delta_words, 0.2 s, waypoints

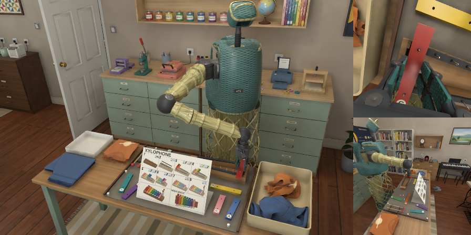R 346 1169 1477, 1 100 -1, -93 1 37, 33. Base. Camera 1266, -2 48 88, 100 5 0

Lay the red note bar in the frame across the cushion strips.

R down 1 tipaway 0 open 15 B500500500
